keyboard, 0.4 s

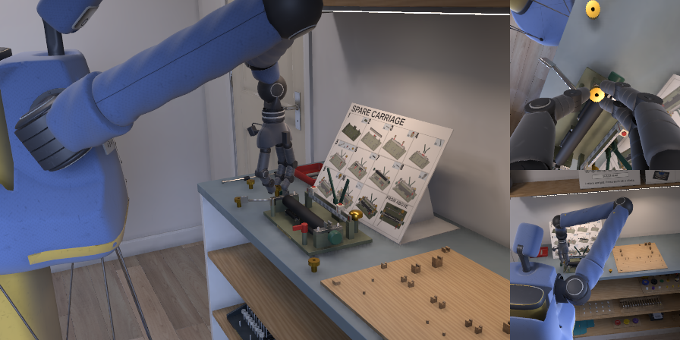R 33 502 1458, 0 100 1, 67 -1 74, 15, tips 0 -19 177, 15 17 178, -15 18 178. Base. Camera 597, -1 30 95, 100 5 0

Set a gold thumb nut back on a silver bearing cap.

> f1 e13 z8 thumb 0 -6 1 index 0 6 0 middle 0 6 0
